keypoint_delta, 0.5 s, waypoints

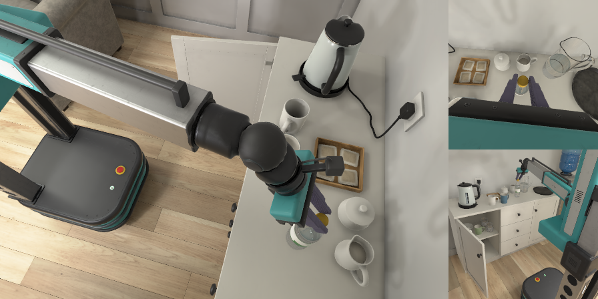R 214 590 144, 56 80 -21, -34 0 -94, 31. Camera 1612, 1 89 46, 100 -2 0

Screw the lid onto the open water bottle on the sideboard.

R523519527452503410457503480
